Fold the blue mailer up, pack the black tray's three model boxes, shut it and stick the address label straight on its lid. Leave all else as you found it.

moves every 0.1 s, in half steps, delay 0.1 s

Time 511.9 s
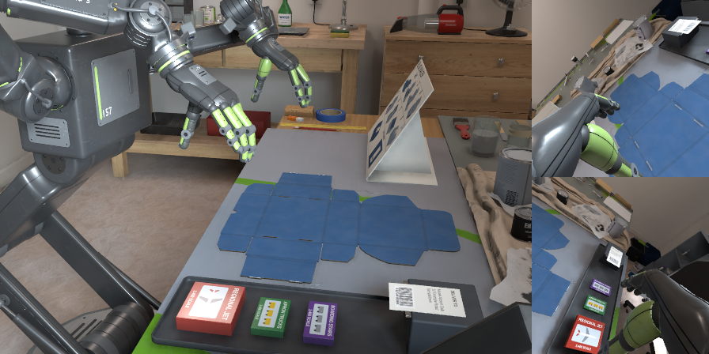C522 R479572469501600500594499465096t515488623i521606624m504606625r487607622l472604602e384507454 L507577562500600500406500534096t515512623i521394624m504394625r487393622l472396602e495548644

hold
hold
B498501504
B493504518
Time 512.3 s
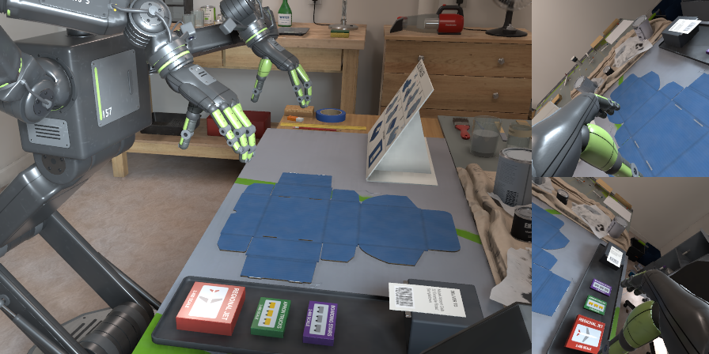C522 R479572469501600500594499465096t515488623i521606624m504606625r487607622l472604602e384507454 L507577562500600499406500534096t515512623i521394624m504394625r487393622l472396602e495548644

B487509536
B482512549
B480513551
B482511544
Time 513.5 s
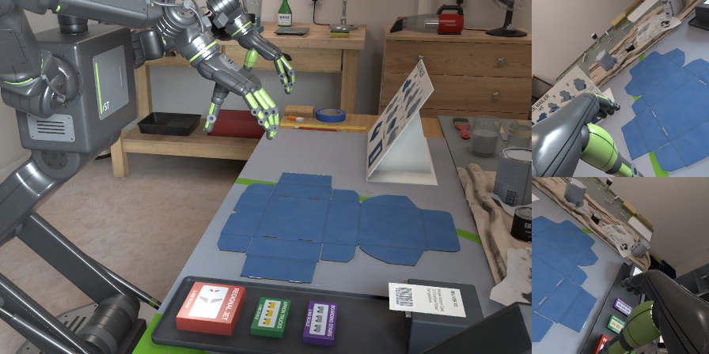C522 R488572495501600500598499483096t515488623i521606624m504606625r487607622l472604602e397507464 L499577591500600499401500517096t515512623i521394624m504394625r487393622l472396602e472548670

hold
hold
R498496499
R497494490499502498500
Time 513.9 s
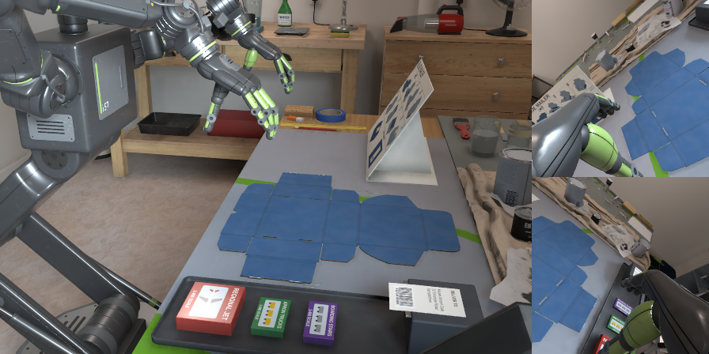C522 R488572495501600500598499483096t515488623i521606624m504606625r487607622l472604602e397507464 L499577591500600499401500517096t515512623i521394624m504394625r487393622l472396602e472548670

R495490476501506496500
R495488460500508494500
R493488446500510494500
R489488434500512492500e464534471
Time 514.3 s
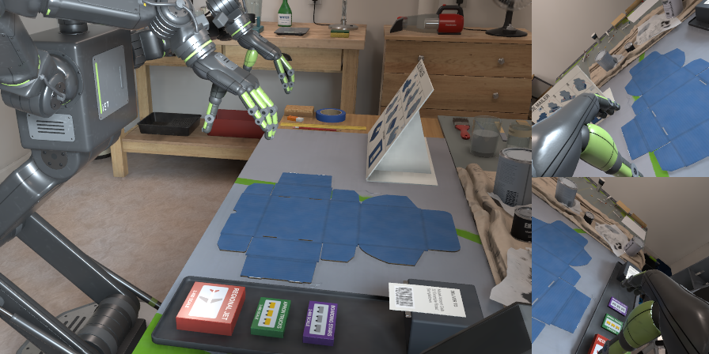C522 R488570488504600500598496478096t515488623i521606624m504606625r487607622l472604602e394509461 L499577591500600499401500517096t515512623i521394624m504394625r487393622l472396602e472548670

R487490427501514489500e458544464
R485494419503516489500e456552463
R481500414504518491500e456560463
R479510414504518491500e458570464
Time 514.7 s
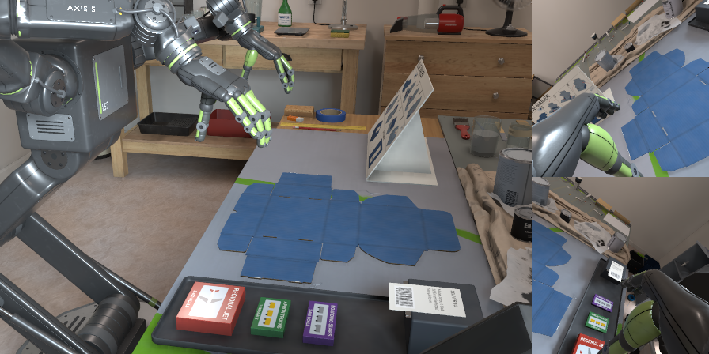C522 R485569471512599502594489467096t515488623i521606624m504606625r487607622l472604602e385518454 L499577591500600499401500517096t515512623i521394624m504394625r487393622l472396602e472548670

R478520417506516492500e463580465
R480532423507516494500e470588467
R485544434507516494500e481596472
R491556446509512495500e489606476
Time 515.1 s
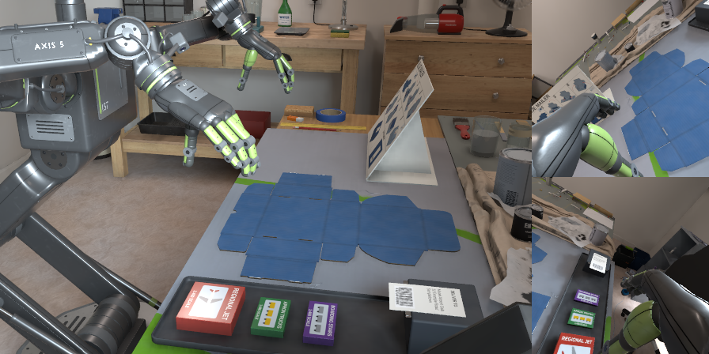C522 R481575454518598505588486455096t515488623i521606624m504606625r487607622l472604602e377536446 L499577591500600499401500517096t515512623i521394624m504394625r487393622l472396602e472548670

R500562465510508497500e503608482 L499498502
R511572480510506499500e513610488
R520580496509502502500e528608496
R528586511508498506500e545604504
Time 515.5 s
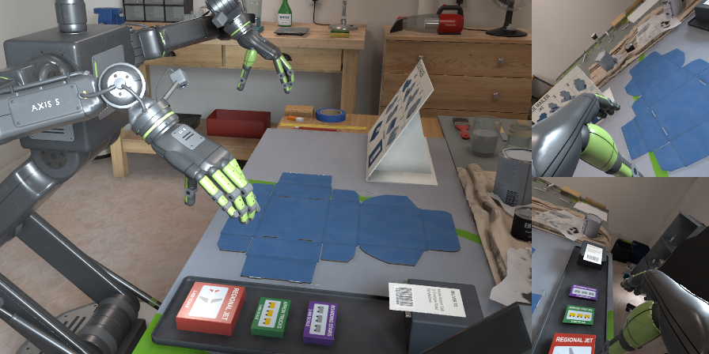C522 R482590447520597512585489449096t515488623i521606624m504606625r487607622l472604602e377560442 L499576591500600499401500517096t515512623i521394624m504394625r487393622l472396602e472548670

R537584529505492509500
R545584547503488512500
R549574563501484512500
R555564576498480513500
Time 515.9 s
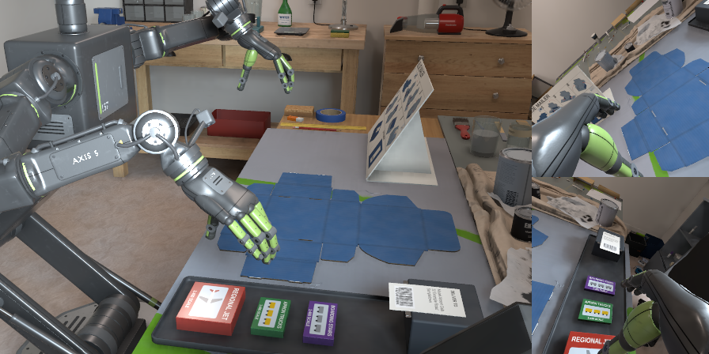C522 R491609454511598517589497455096t515488623i521606624m504606625r487607622l472604602e388581444 L499576591500600499401500517096t515512623i521394624m504394625r487393622l472396602e472548670

R555550582495478512500
R553538589493476510500
R551526589490476509500
R546516587490478507500
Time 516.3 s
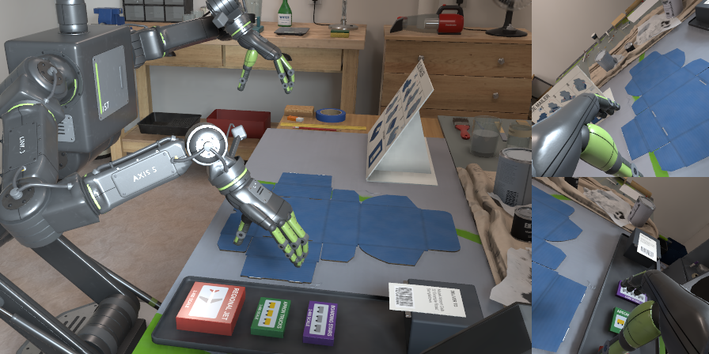C522 R503620472500599514595505471096t515488623i521606624m504606625r487607622l472604602e407594452 L499577591500600499401500517096t515512623i521394624m504394625r487393622l472396602e472548670

R540508582489478505500
R533502572488480503500
R526498561490484501500e547498526
R521496550492488500500
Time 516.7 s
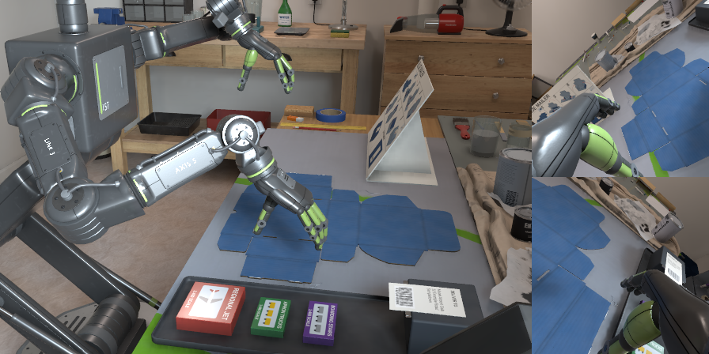C522 R511622488494600505599507485096t515488623i521606624m504606625r487607622l472604602e422597460 L499577591500600499401500517096t515512623i521394624m504394625r487393622l472396602e472548670

R513494538494490502500
R507496525496494501500
R503496512
hold
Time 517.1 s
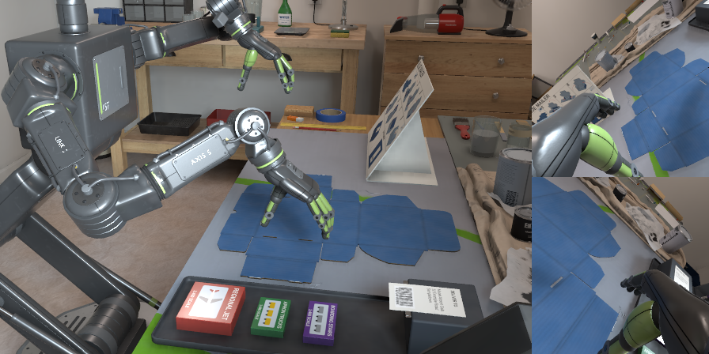C522 R514621495493600501599507491096t515488623i521606624m504606625r487607622l472604602e428597464 L499577591500600499401500517096t515512623i521394624m504394625r487393622l472396602e472548670

R498498499500498500500
hold
R498498501
L510514507
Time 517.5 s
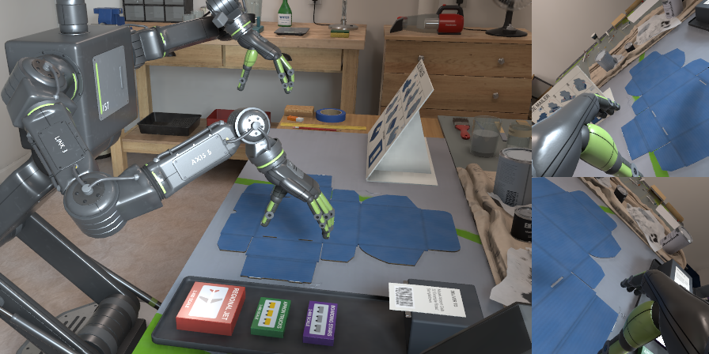C522 R514621495493600501599507492096t515488623i521606624m504606625r487607622l472604602e428597464 L499577591500600499401500517096t515512623i521394624m504394625r487393622l472396602e472548670

L533542520501502502500
L548562528501504504500
L553566531501504502500
L553566531501504502500
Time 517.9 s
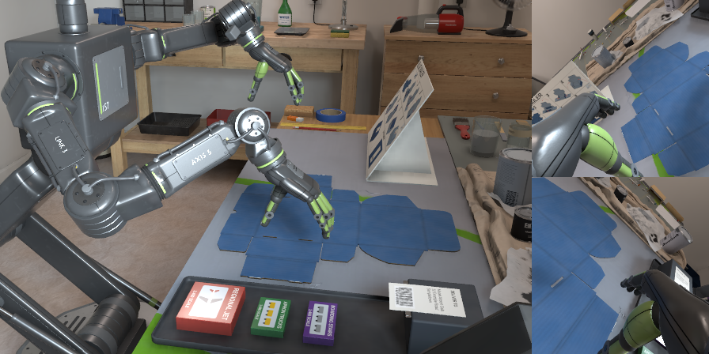C522 R514621495493600501599507492096t515488623i521606624m504606625r487607622l472604602e428597464 L506586596498600500402498519096t515512623i521394624m504394625r487393622l472396602e470554674

L552566529501504502500
L552566529501504502500
L552564529501504502500e491522513
L552566529501504502500
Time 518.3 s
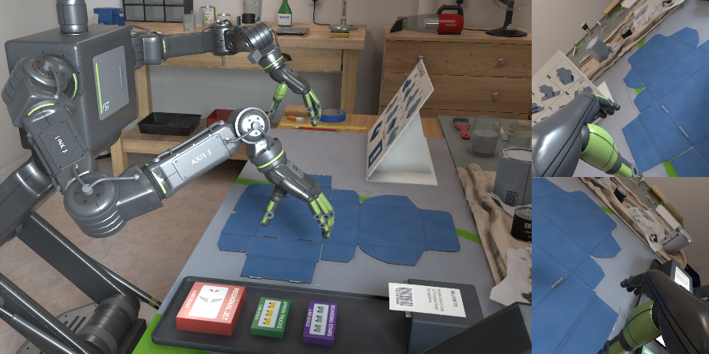C522 R514621495493600501599507492096t515488623i521606624m504606625r487607622l472604602e428597464 L518601602496600501403495522096t515512623i521394624m504394625r487393622l472396602e468562678

L552564529501504502500
L554564528501504502500
L554566528501504502500
L540550522
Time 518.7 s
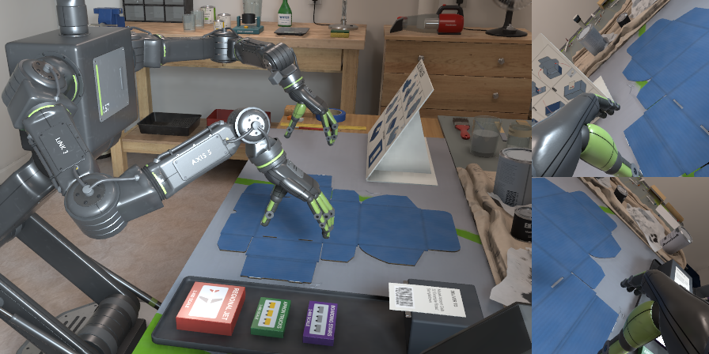C522 R514621495493600501599507492096t515488623i521606624m504606625r487607622l472604602e429597464 L532618609493600502404492525096t515512623i521394624m504394625r487393622l472396602e468568678

L517522510
hold
hold
hold
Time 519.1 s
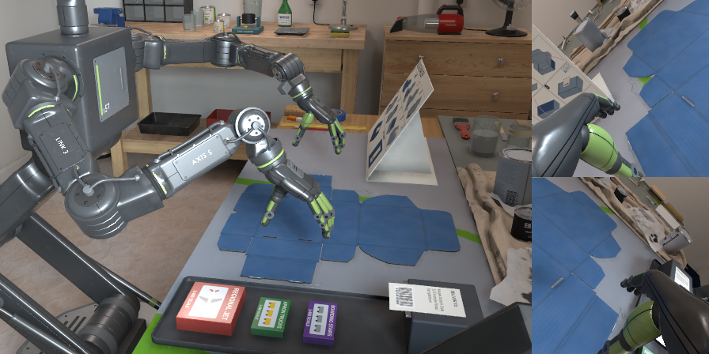C522 R514621495493600501599507492096t515488623i521606624m504606625r487607622l472604602e429597464 L534621610493600502404493526096t515512623i521394624m504394625r487393622l472396602e468570677

L498498501
hold
L496496501
hold
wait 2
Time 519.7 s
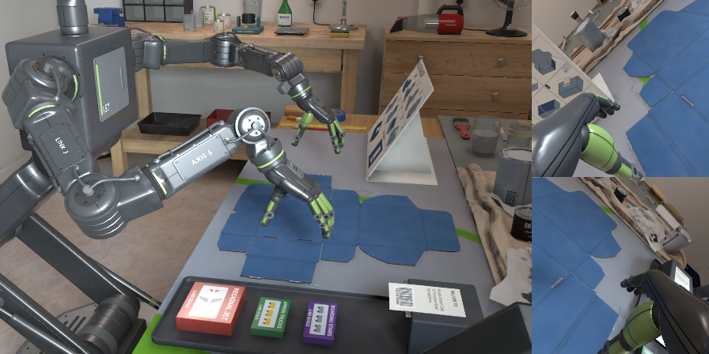C522 R514621495493600501599507492096t515488623i521606624m504606625r487607622l472604602e429597464 L534621611493600502404493525096t515512623i521394624m504394625r487393622l472396602e467570678

R499530496 L498528499
R498562494 L497560497
R498578492 L496576495
R498572492 L498572494
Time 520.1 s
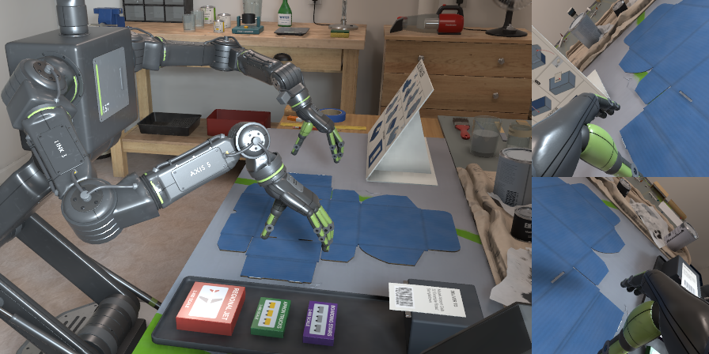C522 R514632494492600501599508492096t515488623i521606624m504606625r487607622l472604602e426601465 L534632610493600502404493525096t515512623i521394624m504394625r487393622l472396602e467574677

R498560494 L497558497
R499544496 L498540499
R498530501 L498528501
R498522501 L498522501
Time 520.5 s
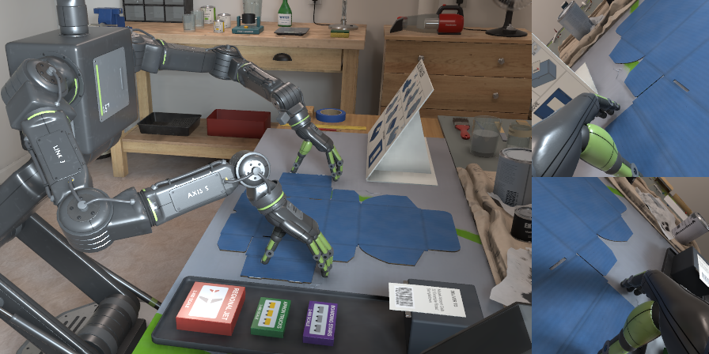C522 R514642493493600501599507492096t515488623i521606624m504606625r487607622l472604602e424604466 L534641610493600502404493525096t515512623i521394624m504394625r487393622l472396602e467578676

R496520501 L498512499
hold
L500510500
hold
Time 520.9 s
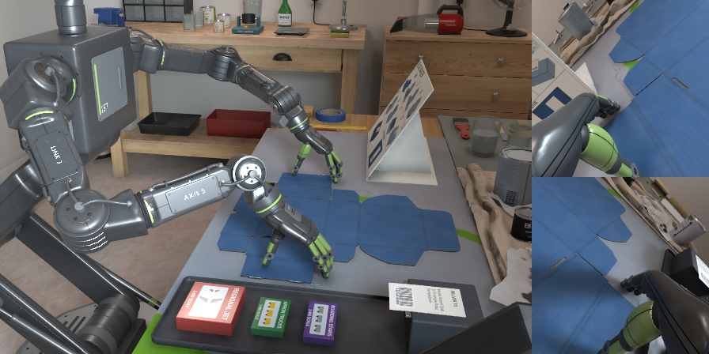C522 R514643493496600500600504492096t515488623i521606624m504606624r487607622l472604602e423605466 L534642610495600502403495525096t515512623i521394624m504394625r487393622l472396602e467580675

R496514501m501502502 L496508501
R492508500 L490502501
R484500503 L482498503
R473500506 L470496504m501501501e492488515
R459502508 L455496509m501502501
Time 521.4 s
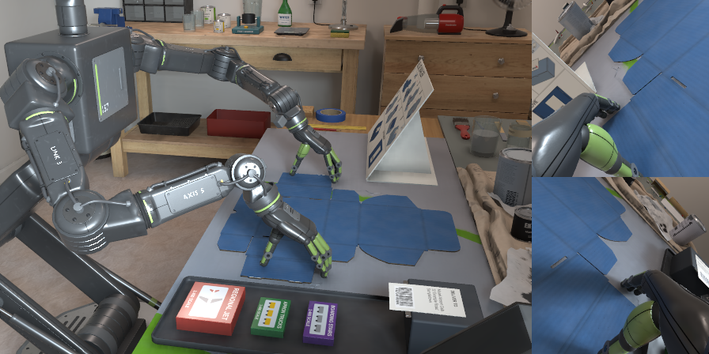C522 R513642493495600500600505492096t515488623i521606624m504609625r487607622l472604602e422605465 L532642610495600502403494525096t515512623i521394624m504391625r487393622l472396602e467579676

R438502510m501495501 L439498511m500503501
R425502513m500494501 L429498512
R421502515m500493501 L425498513m500504501
R424502512m500493501 L427500513499500502500
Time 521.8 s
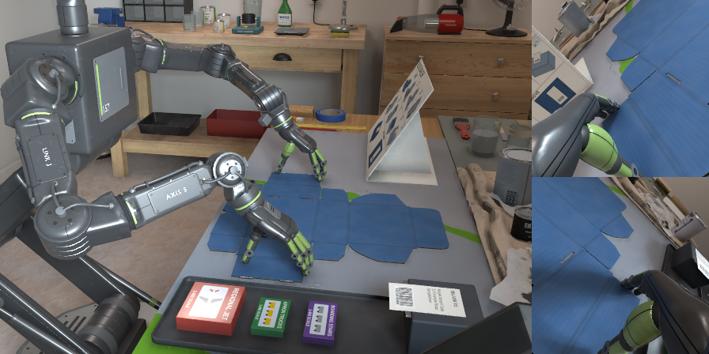C522 R502642495495600500600505492096t515488623i521606624m505610625r487607622l472604602e414606461 L521642612494600502403494525096t515512623i521394624m504392625r487393622l472396602e462578683

R424502512m500493501 L429500512
R423502514e451484475 L427500513m500503501
R423502514e451480475 L427500515m500503501
R425502513m500495501 L429500514
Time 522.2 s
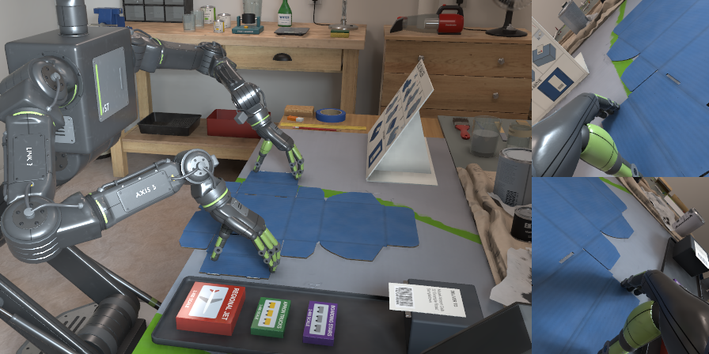C522 R487642498495600500600506492096t515488623i521606624m504607625r487607622l472604602e403604456 L506642614494600501403494525096t515512623i521394624m504393625r487393622l472396602e454578690

R440502509 L445500510m500503500
R460500505 L464500506
R480494502 L484492503
R494486500501500502500 L494484500501502502500
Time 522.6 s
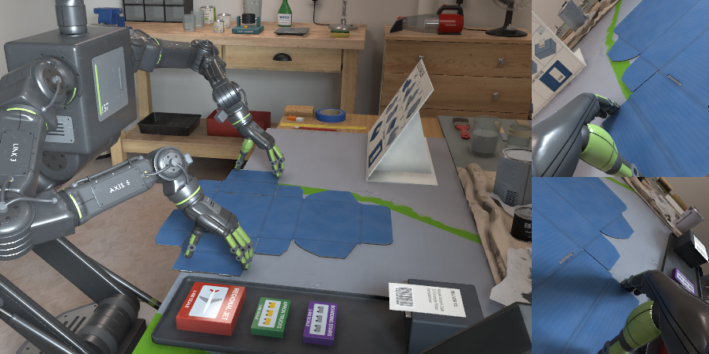C522 R475642500494600500600506492096t515488623i521606624m504605626r487607622l472604602e395600452 L494642617494600501404494525096t515512623i521394624m504395626r487393622l472396602e449577694

R512478492501488498500m499498500 L490478495499512496500m499500500
R525476485502476493500m499502499 L478476488496524493500m500498500
R529476479502472491500m500504499 L473474485495528491500
R529476479501472489500 L473476485495528491500
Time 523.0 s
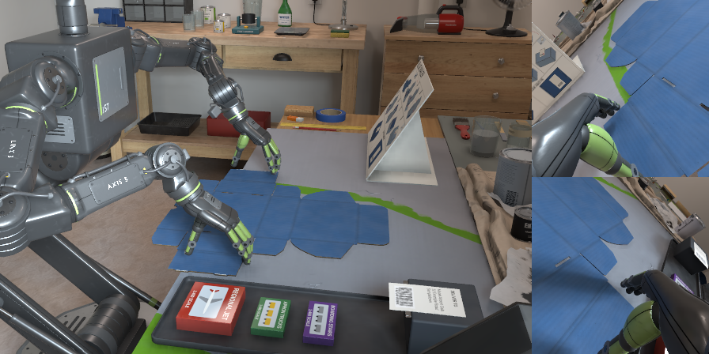C522 R477639498496600501600504501096t515488623i521606624m504603626r487607622l472604602e394597450 L491638615496600501406496534096t515512623i521394624m504395626r487393622l472396602e446575696

R529476479501472489500 L473476485495530491500
R527476480503472489500 L473478485493528492500
R529476479503472489500 L471476486493528492500
R528478482501474489500 L473478487495528491500
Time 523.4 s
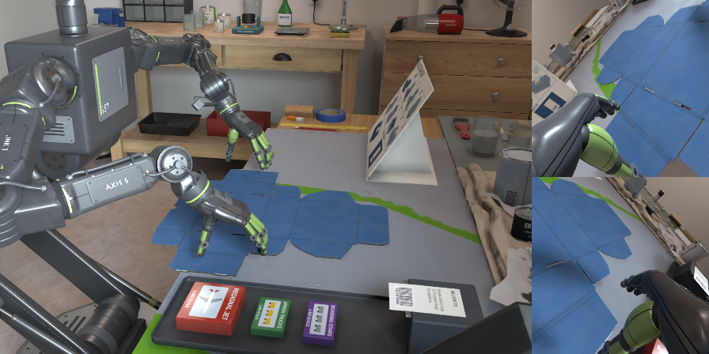C522 R483634494503600502597496522096t515488623i521606624m504606625r487607622l472604602e393592448 L486633612503600497416504554096t515512623i521394624m504394626r487393622l472396602e442573699

R519484488500484492500 L485486492496518495500
R507494494501494498500
hold
hold
